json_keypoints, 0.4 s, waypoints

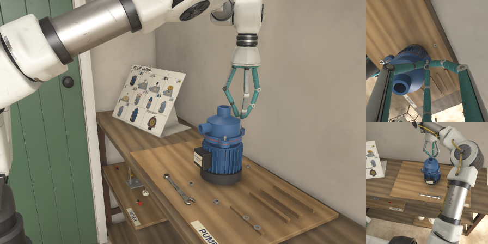R 695 -47 207, 0 0 -100, 54 -84 0, 12, tips 0 -12 200, 12 6 200, -10 6 200. Camera 176 -742 460, 40 86 -31, 91 -42 1
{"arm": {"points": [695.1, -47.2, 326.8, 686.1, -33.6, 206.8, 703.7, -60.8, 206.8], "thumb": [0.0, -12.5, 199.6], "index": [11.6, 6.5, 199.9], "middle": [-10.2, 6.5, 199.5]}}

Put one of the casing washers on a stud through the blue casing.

{"arm": {"points": [694.2, -47.6, 318.0, 689.3, -39.2, 198.0, 700.1, -56.0, 198.1], "thumb": [0.0, -9.8, 198.8], "index": [7.7, 5.3, 198.9], "middle": [-7.1, 3.4, 197.9]}}
